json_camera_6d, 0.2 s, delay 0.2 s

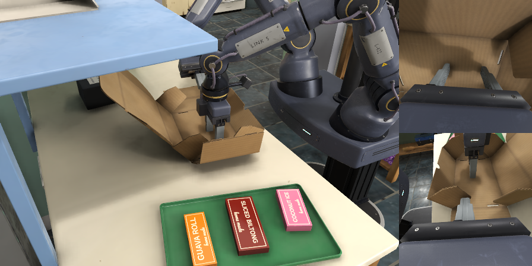R 16 -127 1025, 25 90 -35, -95 17 -25, 0. L 39 6 904, 1 82 58, 28 55 -79, 70. Base. Camera 542, -1 -82 -58
{"right": {"position": [0.016, -0.127, 1.025], "rotation": [0.170, -0.392, -0.904, -0.953, 0.169, -0.252], "gripper": 0.000}, "left": {"position": [0.039, 0.006, 0.904], "rotation": [0.960, -0.166, 0.225, 0.280, 0.552, -0.785], "gripper": 0.070}, "base": [0.000, 0.000, 0.000]}

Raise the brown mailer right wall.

{"right": {"position": [0.005, -0.163, 1.045], "rotation": [0.646, -0.172, -0.744, -0.730, 0.146, -0.668], "gripper": 0.043}, "left": {"position": [0.040, 0.012, 0.908], "rotation": [0.960, -0.168, 0.224, 0.280, 0.551, -0.786], "gripper": 0.070}, "base": [0.000, 0.000, 0.000]}
